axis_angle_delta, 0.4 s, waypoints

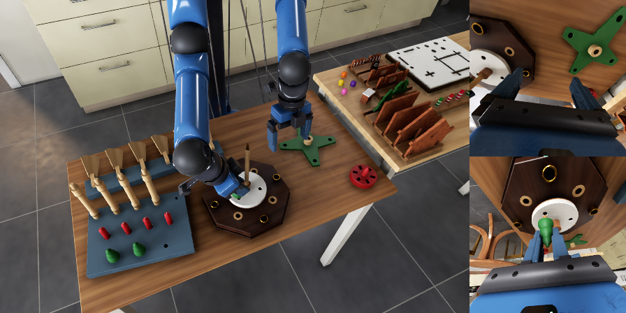R 466 -442 834, 17 47 -86, -94 35 0, 21. L 471 -241 847, 13 -6 -99, 39 92 0, 94. Base. Camera 742 -764 1512, -41 45 -79, 74 67 -1

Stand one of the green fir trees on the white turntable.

right position: 0.1 0.1 -1.8; rotation: 1.00 0.05 0.01 2.6; gripper: 0.0
left position: 0.0 0.0 0.0
base: 0.0 0.0 0.0
